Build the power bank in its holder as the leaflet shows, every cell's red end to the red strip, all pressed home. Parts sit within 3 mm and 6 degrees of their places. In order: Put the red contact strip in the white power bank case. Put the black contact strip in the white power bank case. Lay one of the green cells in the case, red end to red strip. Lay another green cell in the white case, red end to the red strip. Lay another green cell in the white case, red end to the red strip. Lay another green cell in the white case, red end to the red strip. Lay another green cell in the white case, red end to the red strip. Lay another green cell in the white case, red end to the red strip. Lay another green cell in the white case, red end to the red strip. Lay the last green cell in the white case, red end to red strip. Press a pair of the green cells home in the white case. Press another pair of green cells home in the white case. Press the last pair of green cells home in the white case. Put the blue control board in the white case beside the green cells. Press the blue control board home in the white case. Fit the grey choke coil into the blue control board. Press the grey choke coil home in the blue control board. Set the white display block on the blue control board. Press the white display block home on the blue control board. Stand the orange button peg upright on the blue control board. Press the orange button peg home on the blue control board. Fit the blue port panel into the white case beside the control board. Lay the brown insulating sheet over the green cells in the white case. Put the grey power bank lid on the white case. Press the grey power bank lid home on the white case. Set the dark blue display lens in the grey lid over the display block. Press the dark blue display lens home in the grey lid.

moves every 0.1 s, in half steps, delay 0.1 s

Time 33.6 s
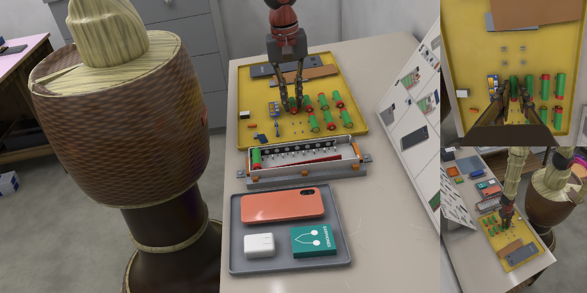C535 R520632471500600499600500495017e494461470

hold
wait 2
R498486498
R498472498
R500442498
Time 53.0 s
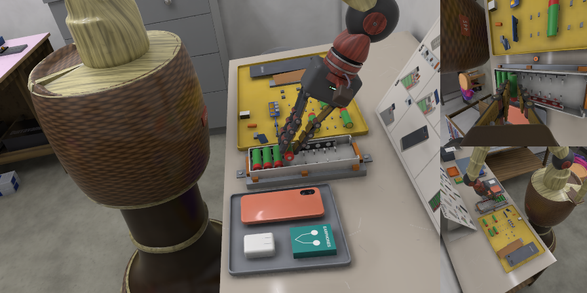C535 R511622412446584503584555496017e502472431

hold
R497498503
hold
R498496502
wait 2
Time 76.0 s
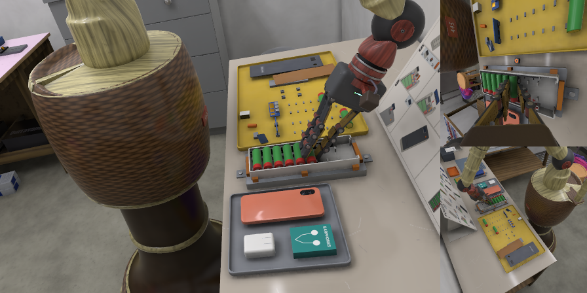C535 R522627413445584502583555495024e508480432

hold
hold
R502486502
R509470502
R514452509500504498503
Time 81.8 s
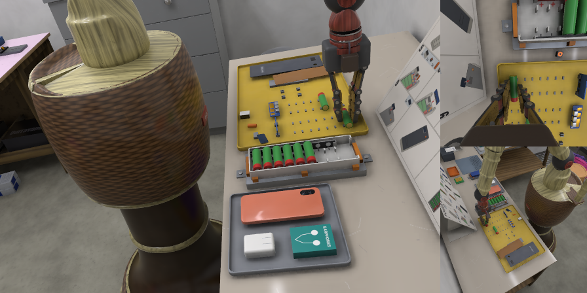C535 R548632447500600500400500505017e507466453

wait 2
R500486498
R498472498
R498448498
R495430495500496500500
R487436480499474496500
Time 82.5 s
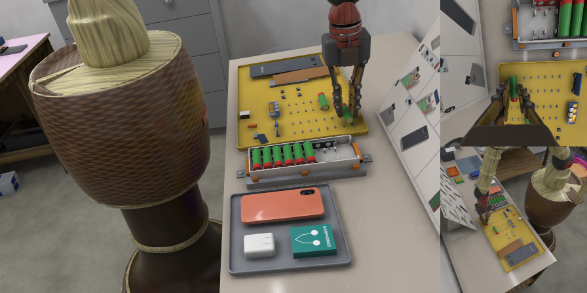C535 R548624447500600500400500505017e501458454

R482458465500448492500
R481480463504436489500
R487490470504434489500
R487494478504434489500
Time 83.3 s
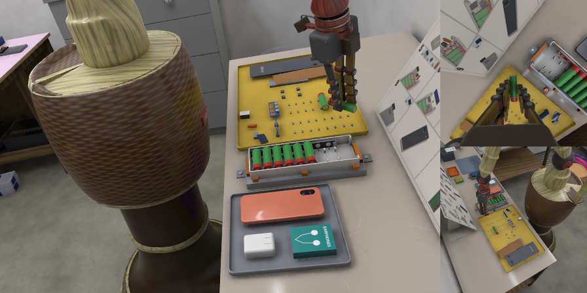C535 R542616436511599511432516428017e490454443

R484496475513414493500
R482498473515408494500
R481498471518404498500
R479500470516404500500
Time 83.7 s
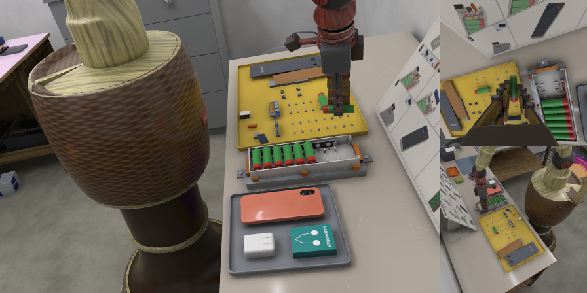C535 R539616431503596527489527404017e490459433

R479498470517404502500
R479498472516404507500
R479498472512404509500
R481500471511404512500
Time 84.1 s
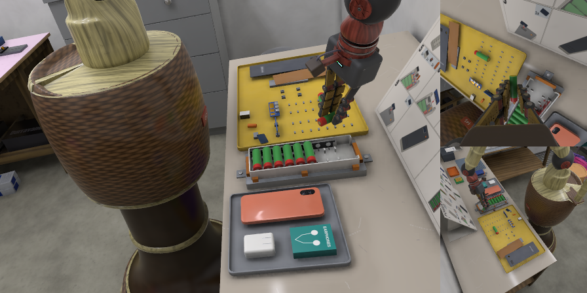C535 R535616424478592533552540425017e498468429

R479502470509404514500
R478504466506404517500
R477506462504410516500
R480516466500438510500
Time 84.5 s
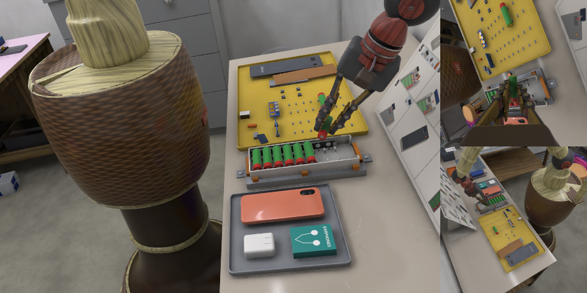C535 R531618417450586514583552478017e506475433

R481522471499470504500
R488516484
hold
R498498500498500500500
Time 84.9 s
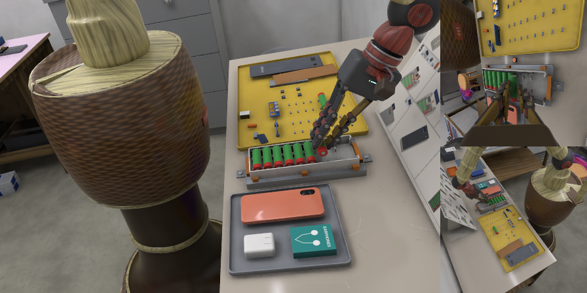C535 R528621411445584504584555496017e508478432

hold
R498498502
R501506506498498500500
R500516508498496498500
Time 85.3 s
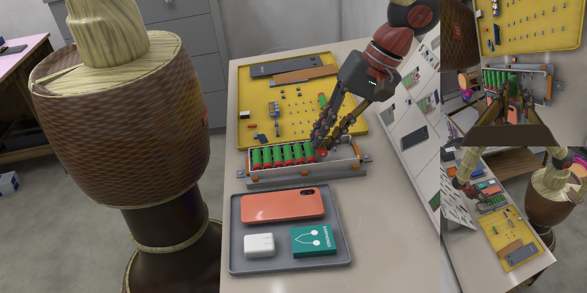C535 R528622412445584503583555495017e508479433

R499518506
R497514503
R496510501
R496508499
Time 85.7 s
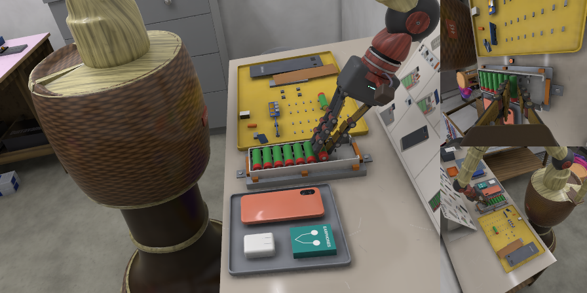C535 R528626413445584501584555496017e509481433

hold
R498500500498500500510
R498500502498500500507
R498498500500500500500
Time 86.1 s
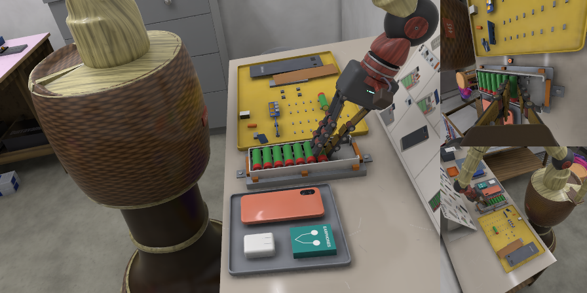C535 R528627413445584501584555496017e510482433

R498498500
hold
hold
hold
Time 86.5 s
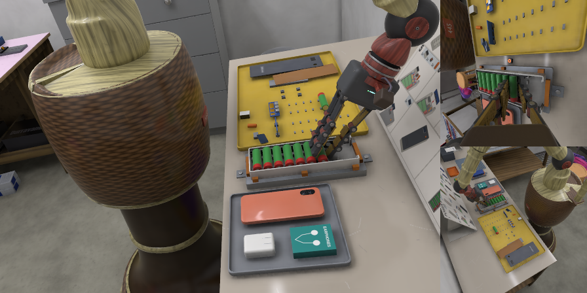C535 R528627412445584501584555496024e510482433

hold
R502486502
R509470502500500500503
R510448510500504498503
R505438523500512498503
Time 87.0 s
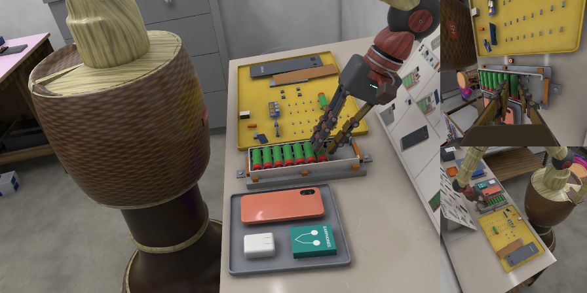C535 R529622413445584502584555495024e508479434

R504450544498538492503
R506474562497568488503
R508490564496588484503
R511496557494594483503
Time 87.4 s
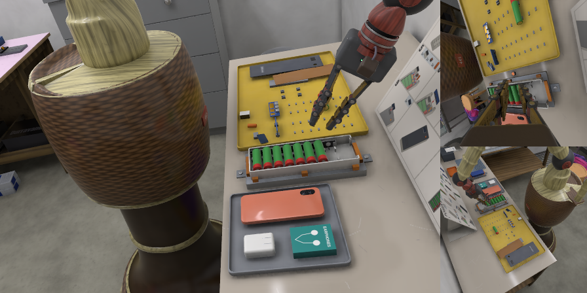C535 R531615425457588520577547458024e502470434

R510498553491596486503
R508500554489598488500
R510500553485598489500
R510500553484596491500
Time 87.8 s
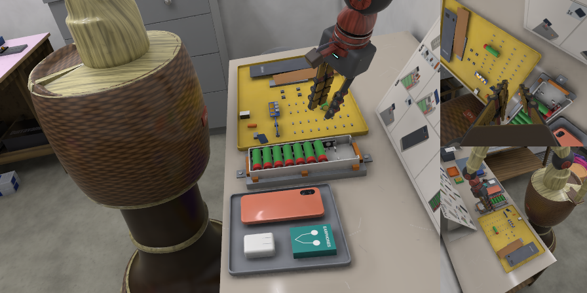C535 R534616436486594532533535412027e493461436

R510500553485596495500
R510500551484596500500
R507500550484596502500
R507500548484594504500
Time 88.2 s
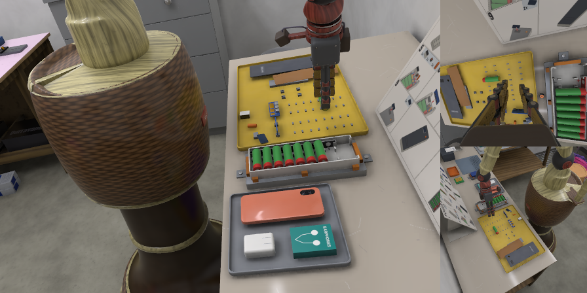C535 R536616447507597521467522408027e488454446

R504500542489580507500
R506500534491566506500
R505502530493558506500
R502502528494556508500
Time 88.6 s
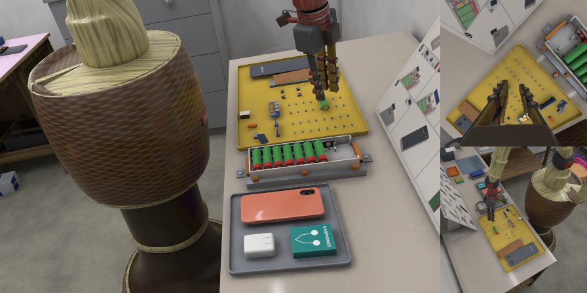C535 R537617455510599509424513436027e491451455

R500500527496556509500
R500500527496554509500
R503502530496556509500
R504510542498562511500
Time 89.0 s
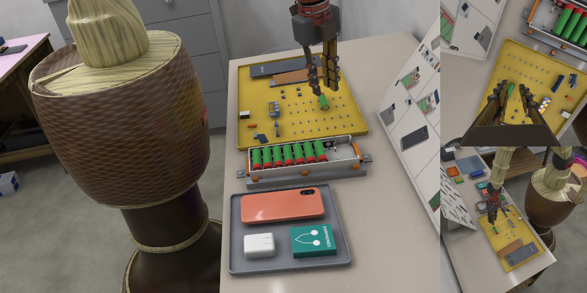C535 R538618461505600502404505471027e496451462

R506518552498566511500
R503530540499548506500
R501536520500522502500
R497526505
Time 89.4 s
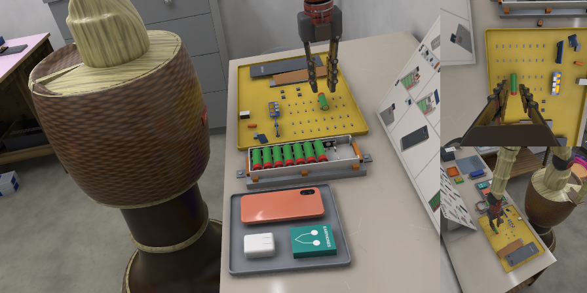C535 R539623469500600499400500504027e501455468

hold
hold
hold
hold
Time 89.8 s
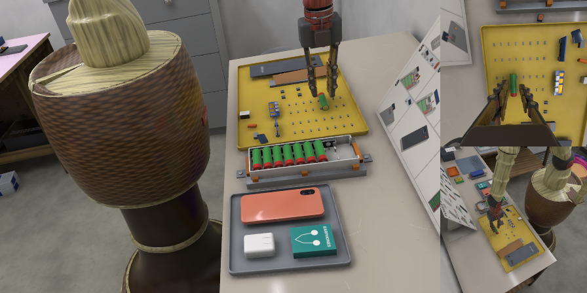C535 R539625469500600500400500505027e503458469

hold
R500512498
R500524500500502500500
R500526500
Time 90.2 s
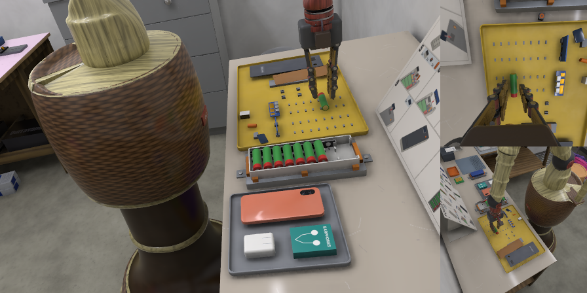C535 R539628470500600500400500505027e505460469

R500516500
R498508498
R495504497
hold
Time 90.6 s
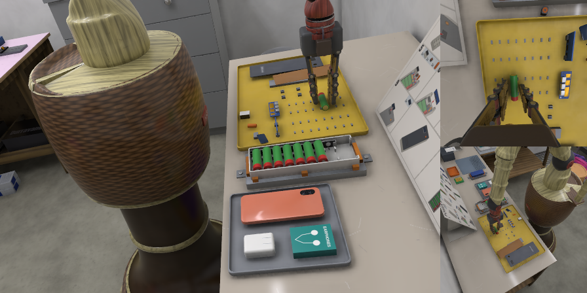C535 R540631470500600500400500505027e507462469

R498500498
R498498500500500500485
hold
Re514502497
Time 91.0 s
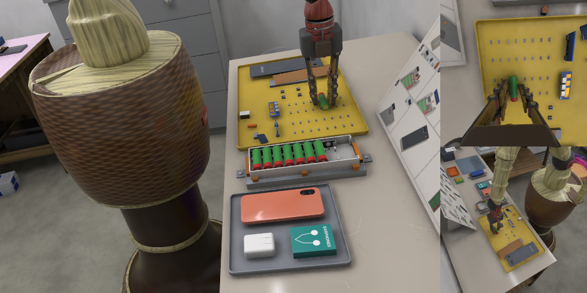C535 R540632470500600500400500505027e507463469

hold
hold
hold
hold
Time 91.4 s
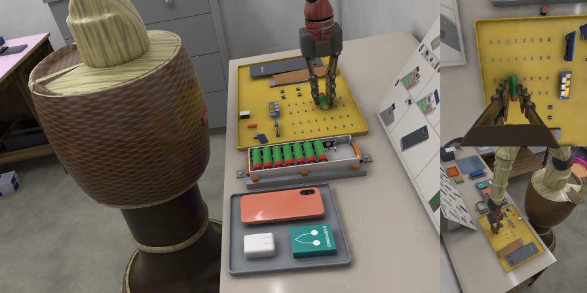C535 R540632470500600500400500505018e508462469

hold
R500496498502500500493
hold
R498498498500500500500
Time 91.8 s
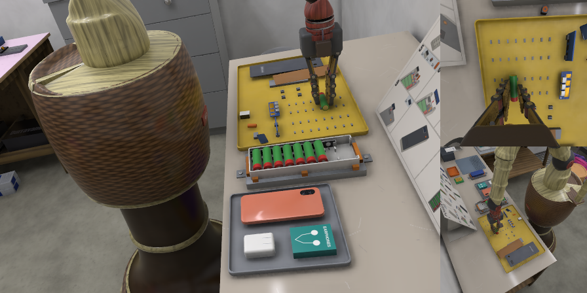C535 R540632470500600501400500505017e508462469

R498498498
hold
hold
R498486498
R498472498
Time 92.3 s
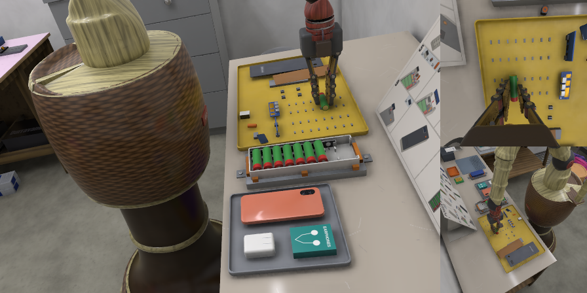C535 R540632470499600500400499506017e507462469

R498444498
R498424492500496500500
R497432468501472496500
R493454442500448492500
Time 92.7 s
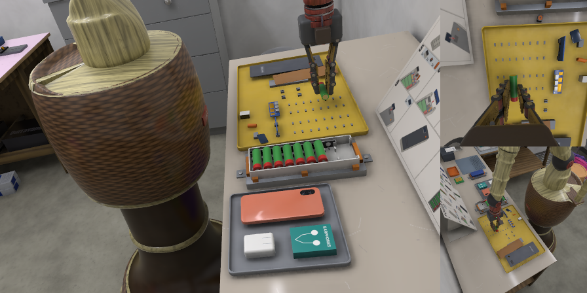C535 R540620469501600500400501502017e498452467

R495476442502438489500
R496490456504438489500
R497496468504440489500
R497494470504440491500
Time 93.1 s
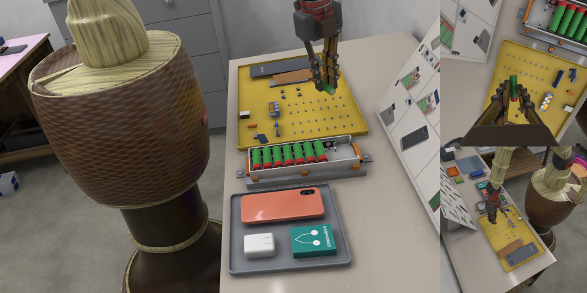C535 R539616458508600504409509459017e494449458

R497494468504440491500
R494496466506440492500
R494498464508436492500
R493498463510426491500
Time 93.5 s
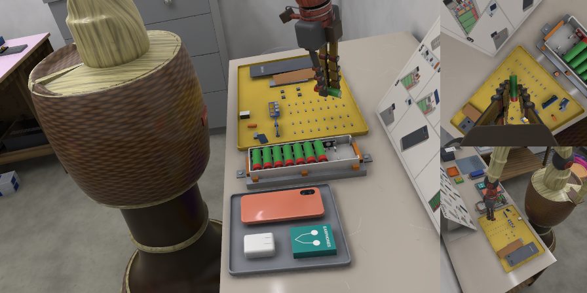C535 R538615451510599513436516425017e490451450

R495498458513418493500
R493498452515412494500
R490498449516406498500
R492498448516402500500
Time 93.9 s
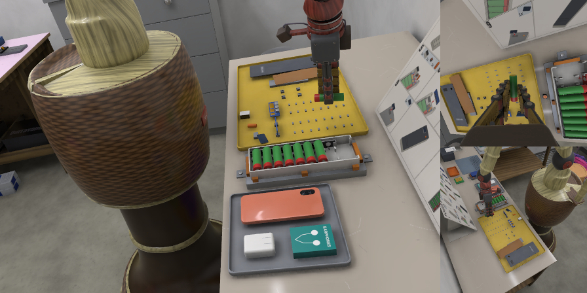C535 R537616442502596528492528404017e491457439

R492498448515402505500
R490500449514402509500
R490498449513402511500
R490498449511402514500
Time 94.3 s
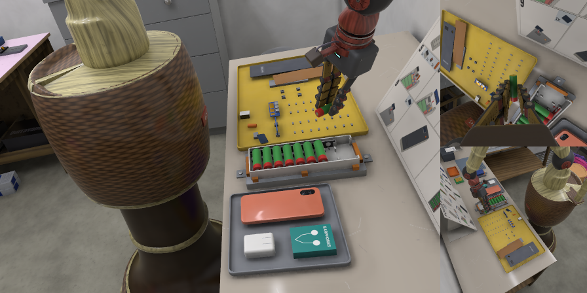C535 R536616431475591533555541427017e499467432

R490500447509402514500
R490506441506406515500
R492512436501416514500
R494520446500446508500
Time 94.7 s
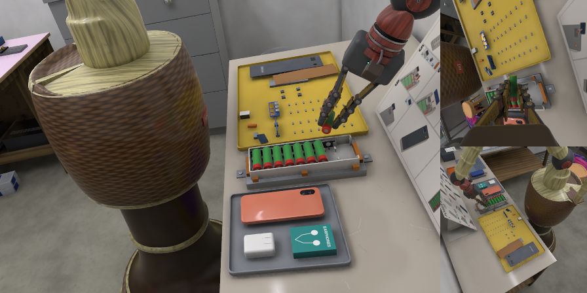C535 R534617418449585513583552481017e508476434

R496526464499476504500
R498518482
hold
hold
